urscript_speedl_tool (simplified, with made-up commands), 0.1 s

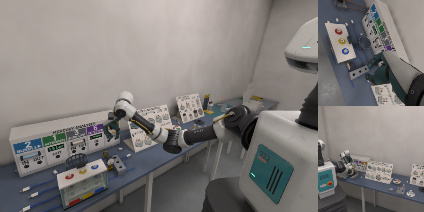R -208 420 677, 19 98 7, -95 17 27, 21, tips 15 29 124, 23 65 125, 6 65 125, -10 41 66, -21 39 60. Base. Camera 685, 2 33 95, 100 -7 0

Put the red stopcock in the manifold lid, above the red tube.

speedl(in_tool([-0.002, -0.010, -0.010, 0.00, 0.00, 0.00]), a=5)
rq_move(197)
set_thumb([0.000, 0.000, 0.000])
set_index([0.000, 0.000, 0.000])
set_middle([0.000, 0.000, 0.000])
set_ring([0.000, 0.000, 0.000])
set_little([0.000, 0.000, 0.000])
set_base([0.000, 0.000, 0.00])
